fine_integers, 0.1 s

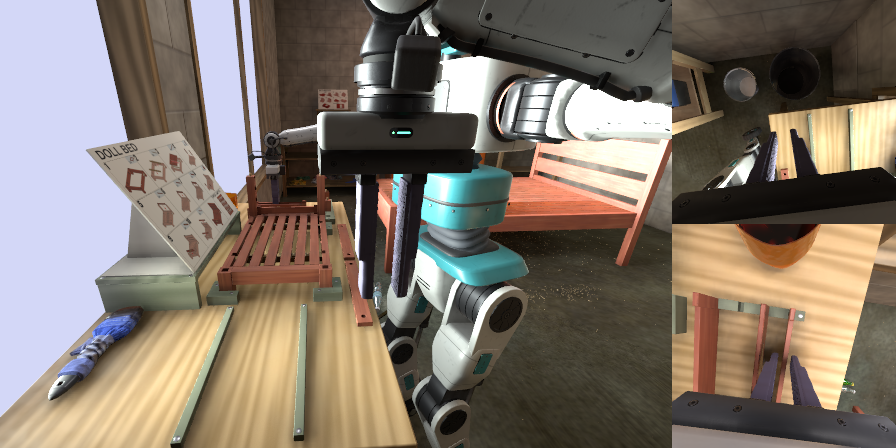R 369 -629 38, 0 0 -100, -27 -96 0, 23. L 419 380 254, 0 0 -100, 97 -25 0, 24. Base. Camera 561 625 425, -32 -88 -36, -94 34 1
36920,-62914,3808,31107,-4307,1,2281,41912,37952,25361,24876,19173,-38,2382,0,0,0

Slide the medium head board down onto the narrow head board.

36925,-62910,3814,31103,-4303,10,0,41914,37949,25363,24877,19172,-37,2382,2,7,4
